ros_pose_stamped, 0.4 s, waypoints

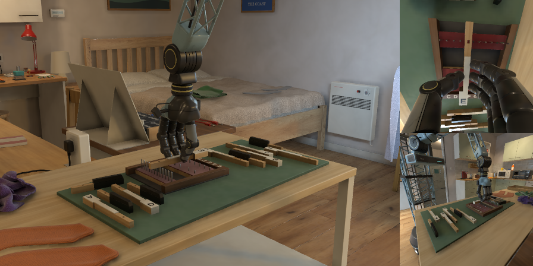R 781 63 84, 6 -3 -100, 93 -37 6, 8, tips 0 -16 176, 30 15 178, 0 15 178, -30 15 178. Camera 144 1132 473, 46 -85 -26, -88 -47 0
pose: {position: {x: 0.7814, y: 0.0628, z: 0.0838}, orientation: {x: 0.829, y: 0.559, z: 0.017, w: 0.027}}
gripper: {position: 0.0083}
thumb: {thumb_x: 0.0000, thumb_y: -0.0164, thumb_z: 0.1761}
index: {index_x: 0.0303, index_y: 0.0151, index_z: 0.1779}
middle: {middle_x: 0.0000, middle_y: 0.0152, middle_z: 0.1779}
ring: {ring_x: -0.0303, ring_y: 0.0152, ring_z: 0.1779}

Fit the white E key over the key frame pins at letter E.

pose: {position: {x: 0.7809, y: 0.0633, z: 0.0742}, orientation: {x: 0.829, y: 0.559, z: 0.017, w: 0.027}}
gripper: {position: 0.0000}
thumb: {thumb_x: 0.0000, thumb_y: -0.0065, thumb_z: 0.1726}
index: {index_x: 0.0303, index_y: 0.0108, index_z: 0.1765}
middle: {middle_x: 0.0000, middle_y: 0.0108, middle_z: 0.1765}
ring: {ring_x: -0.0303, ring_y: 0.0108, ring_z: 0.1765}
